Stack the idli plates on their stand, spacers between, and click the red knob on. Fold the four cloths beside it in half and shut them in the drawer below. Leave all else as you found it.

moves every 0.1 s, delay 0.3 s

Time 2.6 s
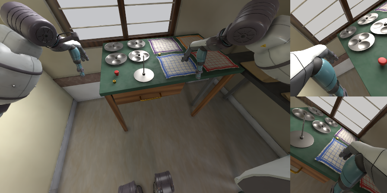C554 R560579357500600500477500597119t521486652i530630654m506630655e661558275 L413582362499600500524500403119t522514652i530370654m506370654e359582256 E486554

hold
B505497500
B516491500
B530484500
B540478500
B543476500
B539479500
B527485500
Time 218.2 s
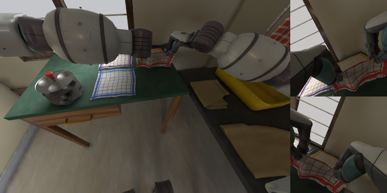C552 R536575398475589538482457588000t522545654i531563655m505559654e649563291 L499575390509589545518543411000t519453654i526437655m506439655e392520304 E488552

R502510485501500500500 L502510486502500501500e501504501
R503511485501500500500 L503511486e500505501
R503511485501500500500 L503511485501500500500e501505501
R503511486502500501500 L503511485501500500500e501506501
R503510486502500501500 L503510485502500501500e503507502
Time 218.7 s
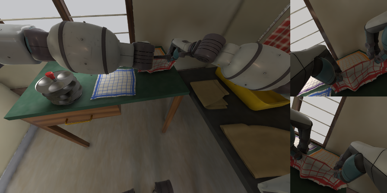C552 R538580391474588540483455588000t522545654i531563655m505559654e653563285 L501581383508588547518545413000t519454654i526437655m506439655e392523305 E488552

R503511486502500500500 L503511486502500501500e502507502
R503511485 L503511486e503507502
R503511485501500500500 L503511486501500500500e504507502
R503510486501500501500 L503510486502500501500
R503510487 L503511485
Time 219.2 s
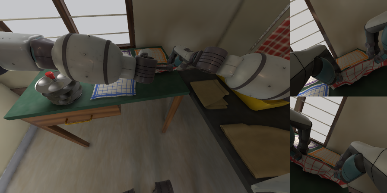C552 R539586383474586543483452586000t522545654i531563655m505559654e658562278 L502586375508586550517548414000t519454654i526437655m506439655e392527305 E488552

R503509488 L502510488
R502508490e503504491 L502508491
R502507491e501516489 L502507491
R502508490e499526486 L502508490
R502509489e498530484 L502509489
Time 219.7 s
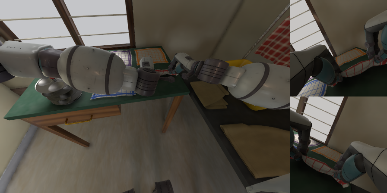C552 R541591376473585544483450585000t522545654i531563655m505559654e661560272 L504592367507585552517550415000t519454654i526437655m506439655e394531306 E488552

R503509490e497530483 L502508490
R503508490e496529483 L502508490
R502507492e496525484 L501507491
R502505494e496517489 L501506493
R502503496e498510493
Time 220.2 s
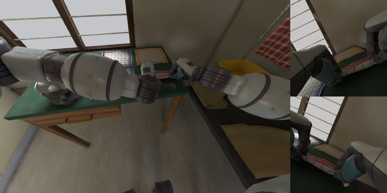C552 R542595370473586544483451585000t522545654i531563655m505559654e660572264 L505596362507585552517550415000t519454654i526437655m506439655e395534307 E488552

Re499504497 L500502499
hold
hold
R500501500
R500500500501500500500t501522492i498486494m501497497 Lt504477491i503515494m501505496
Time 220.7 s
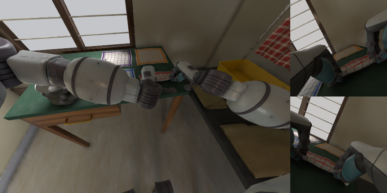C552 R543598367473586544483451585000t522545654i531563655m505559654e659581259 L506599359507585552517550415000t519454654i526437655m506439655e396536307 E488552

Rt500509496i499499498m501507499 L500499499t503490496i503502499m500495499
R500499499t500493499i499516501m500519501 L500498498t501508498i502485500m500485500
R500498498t500486500i499515499m500523501 L500498498t501515499i500479500m500479501
R500498498t500483501i499519500 L500498499t501518500i500480499m500483500
R500498499t499491500i500511499 L500498499t500510501i500490500m500490500
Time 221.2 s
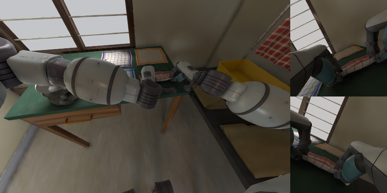C552 R542598367473585545483450585000t522547653i531565655m506564653e659581259 L506599359507585552517550415000t520452653i530436655m506436654e396536307 E488552

R501498498i500505500 L501498498
R501497496499500500500 L501498496499500499500
R501496493498500499500 L502497492498500499500t500499500i500501500e499497500
R502494489497500499500 L502494488497500499500e501495500
R503492488495500499500 L502491488496500499500e500492500
